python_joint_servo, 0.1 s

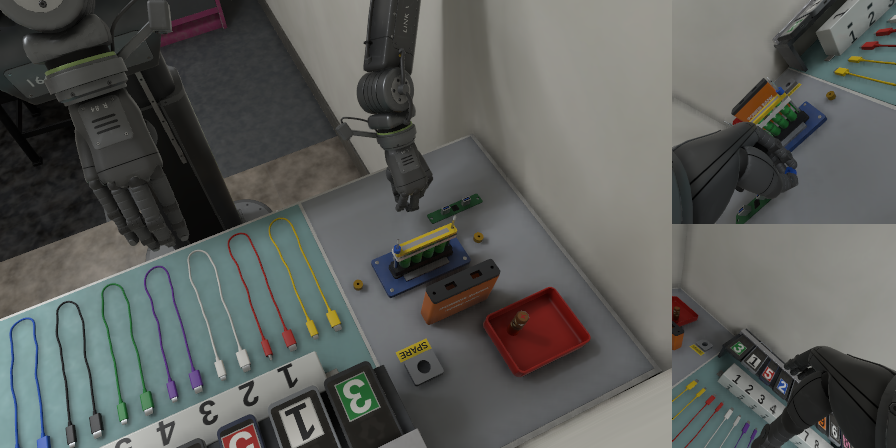R joints 137 5 -113 101 -84 67 -87, 468 74 379, 0 0 -100, 100 0 0, 81, tips 13 -10 103, 18 89 104, 3 90 105, -11 90 102, -24 88 86. L joints 43 92 -83 119 27 -30 67, 393 402 55, 0 1 -100, -100 0 0, 3, tips 12 -30 104, 20 -45 106, 5 -46 105, -8 -33 50, -18 -34 45. Torso joints 783. Base. Camera 805 147 774, -50 16 -85, 39 92 -6
right.servo_j([2.389, 0.086, -1.972, 1.763, -1.464, 1.163, -1.521])
right.gripper.move(0.081)
right.move_thumb(0.013, -0.010, 0.103)
right.move_index(0.018, 0.089, 0.104)
right.move_middle(0.003, 0.090, 0.105)
right.move_ring(-0.011, 0.090, 0.102)
right.move_little(-0.024, 0.088, 0.086)
left.servo_j([0.754, 1.599, -1.452, 2.071, 0.466, -0.527, 1.161])
left.gripper.move(0.003)
left.move_thumb(0.012, -0.030, 0.104)
left.move_index(0.020, -0.045, 0.106)
left.move_middle(0.005, -0.046, 0.105)
left.move_ring(-0.008, -0.033, 0.050)
left.move_little(-0.018, -0.034, 0.045)
torso.move(0.783)
base.move(0.000, 0.000, 0.000)

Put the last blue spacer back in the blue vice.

right.servo_j([2.388, 0.086, -1.972, 1.762, -1.464, 1.163, -1.522])
left.servo_j([0.826, 1.645, -1.318, 2.076, 0.835, -0.602, 0.848])
left.gripper.move(0.000)
left.move_thumb(0.014, -0.040, 0.101)
left.move_index(0.019, -0.039, 0.104)
left.move_middle(0.005, -0.041, 0.103)
left.move_ring(-0.008, -0.034, 0.048)
left.move_little(-0.018, -0.035, 0.043)
